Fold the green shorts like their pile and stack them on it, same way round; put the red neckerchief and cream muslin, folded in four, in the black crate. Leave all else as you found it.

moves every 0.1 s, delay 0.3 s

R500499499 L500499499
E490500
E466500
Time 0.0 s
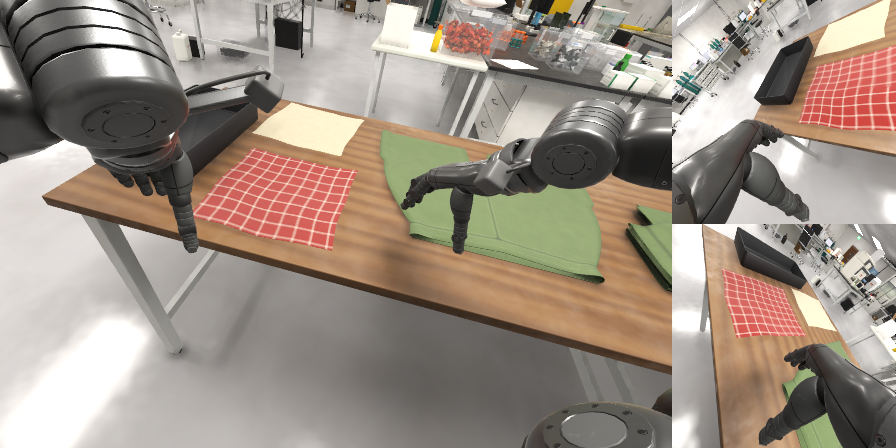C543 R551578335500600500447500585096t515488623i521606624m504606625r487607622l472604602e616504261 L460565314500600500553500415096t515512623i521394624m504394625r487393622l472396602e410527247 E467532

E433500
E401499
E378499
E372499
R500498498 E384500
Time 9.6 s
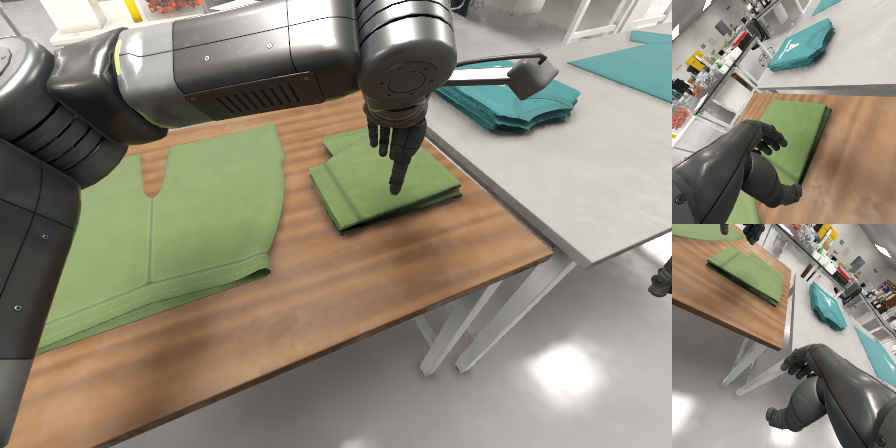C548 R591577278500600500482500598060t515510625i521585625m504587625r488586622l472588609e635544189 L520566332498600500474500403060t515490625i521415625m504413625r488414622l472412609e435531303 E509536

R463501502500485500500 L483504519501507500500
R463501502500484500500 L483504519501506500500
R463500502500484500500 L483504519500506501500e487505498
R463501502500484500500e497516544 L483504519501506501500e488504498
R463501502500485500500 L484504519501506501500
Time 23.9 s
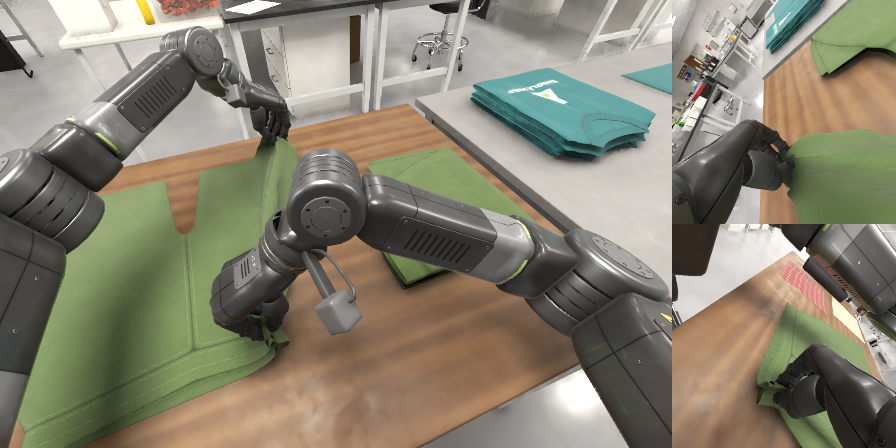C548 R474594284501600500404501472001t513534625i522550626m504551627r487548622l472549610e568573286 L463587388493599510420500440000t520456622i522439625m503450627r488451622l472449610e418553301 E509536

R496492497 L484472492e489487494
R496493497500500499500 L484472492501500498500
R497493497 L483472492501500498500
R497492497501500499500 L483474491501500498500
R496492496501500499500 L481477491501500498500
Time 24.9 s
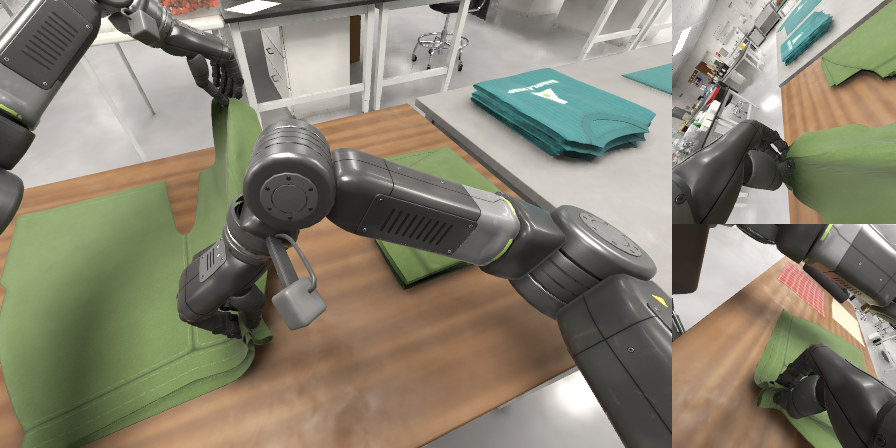C548 R469586282505600501404505472001t513534625i522550626m504551626r487548622l472549610e562564289 L445561381498599514420507440000t520456622i522439625m503450627r488451622l472449610e405543294 E509536

R495493496500500499500e495485501 L476482489501500498500
R496493497500500499500e496486501 L477485490501500498500
R497494497e496486501 L480486491502500498500
R498496497e497488501 L485490493
R499497497e498490500 L489493494501500499500
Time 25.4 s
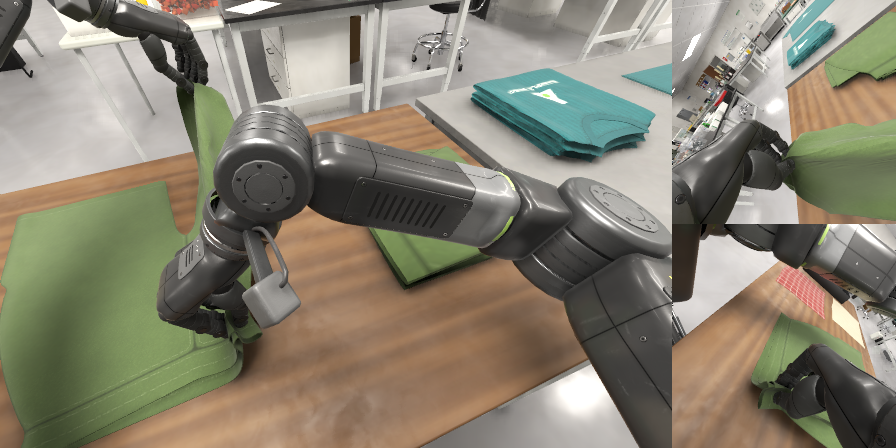C548 R467584281506600501404506471001t513534625i522550626m504551626r487548622l472549610e560558290 L434553377501599516420511441000t520456622i522439625m503450626r488451622l472449610e399541290 E509536

R500497498 L495496497
R501499499500500500500
R501500499 L501499499
hold
hold
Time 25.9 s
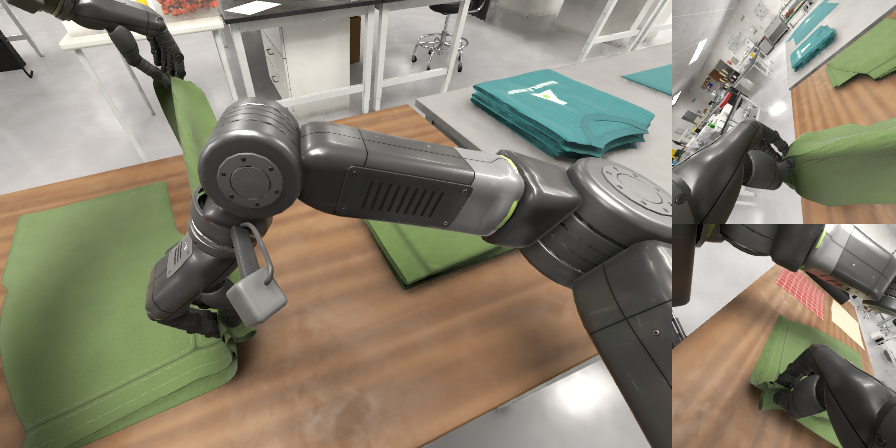C548 R466582281507600501404507471001t513534625i522550626m504551626r487548622l472549610e560552290 L428550374503598518420514441000t521455622i522438625m503451626r488451622l472449610e395541287 E509536

hold
hold
hold
hold
hold
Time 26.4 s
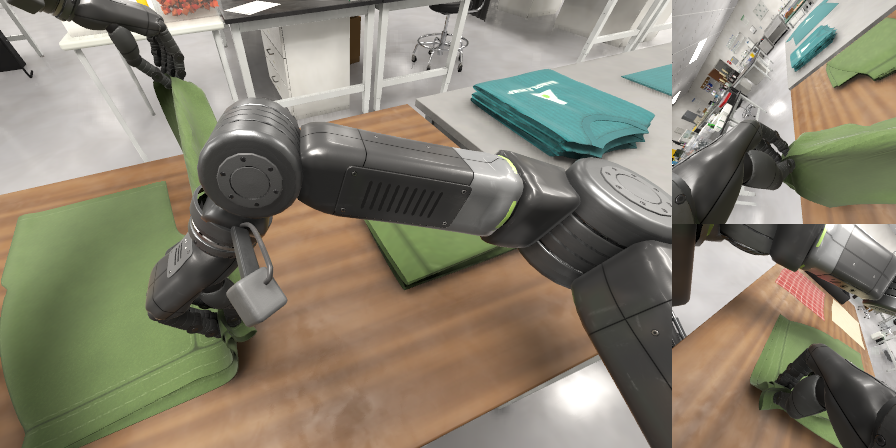C548 R466582281507600501404507471001t513534625i522550626m504551626r487548622l472549610e559552290 L428550374503598518420513441000t521455622i522438625m503451626r488451622l472449610e395541287 E509536

hold
hold
hold
hold
hold
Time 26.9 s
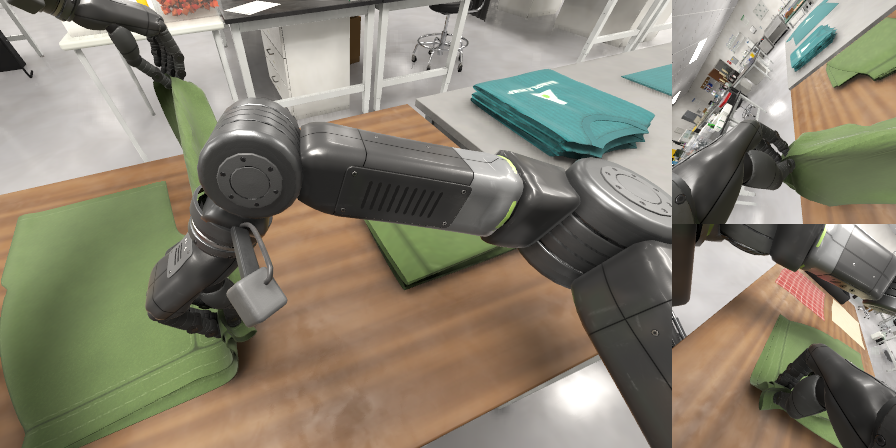C548 R466582281507600501404507471001t513534625i522550626m504551626r487548622l472549610e559552290 L428550374503598518420513441000t521455622i522438625m503451626r488451622l472449610e395541287 E509536

hold
B497505500
B490516500
B482529500
R496499496501500499500 B476539500
B472546500
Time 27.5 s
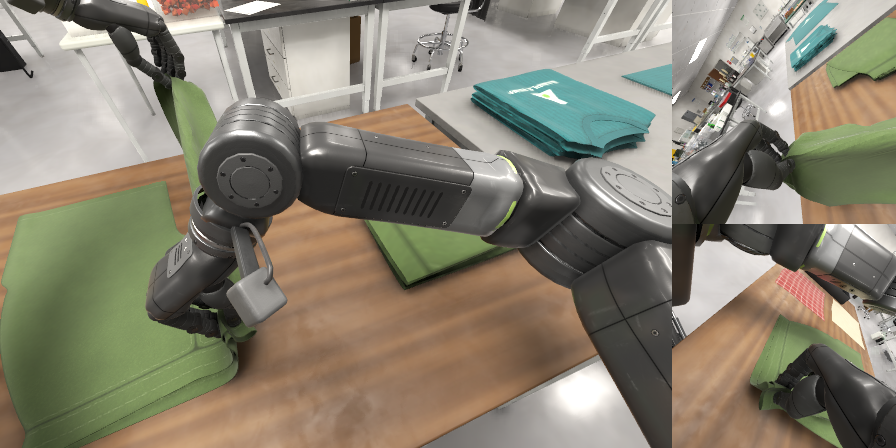C548 R465582281506600501404507471001t513534625i522550626m504551627r487548622l472549610e559552290 L428550374503598518420513441000t521455622i522438625m503451626r488451622l472449610e394541286 E509536

B471547500
B473544500
B478535500
B486523500
B495509501
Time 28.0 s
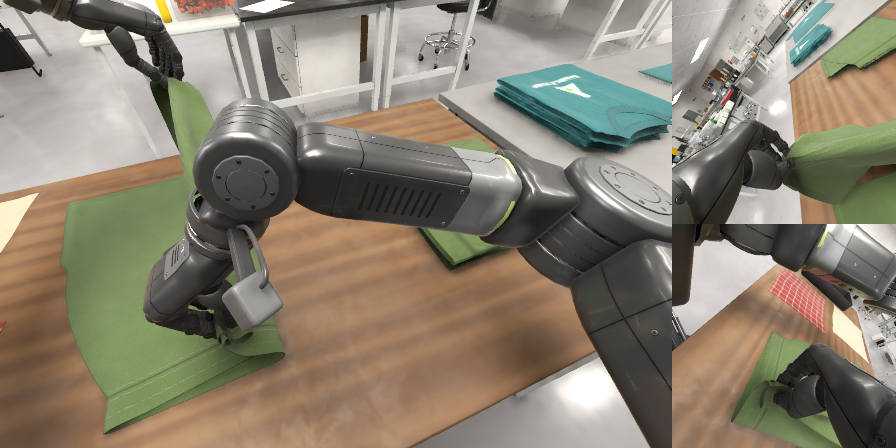C548 R466583281507600502405508471001t513534625i522550626m504551627r487548622l472549610e558552289 L428550374504598518421514441000t521455622i522438625m503451626r488451622l472449610e393541286 E509536

hold
R503499500
hold
hold
hold
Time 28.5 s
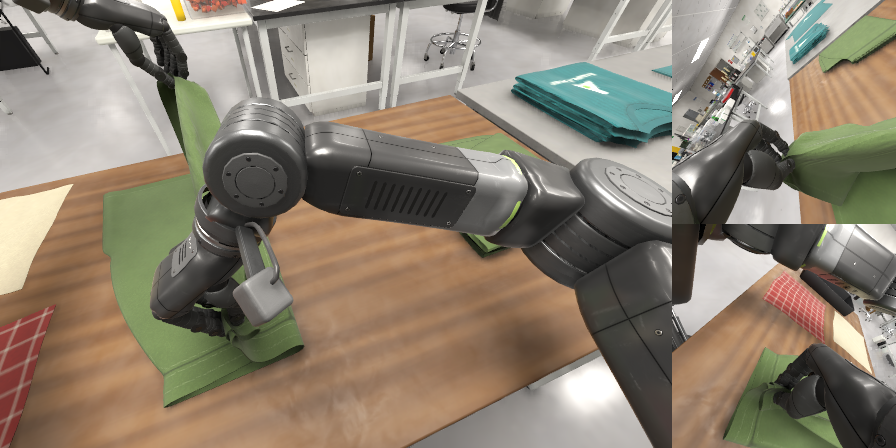C548 R466582281507600502404507471001t513534625i522550626m504551627r487548622l472549610e560552290 L429550375503598518420513441000t521455622i522438625m503451626r488451622l472449610e396541287 E509536

hold
hold
hold
hold
hold
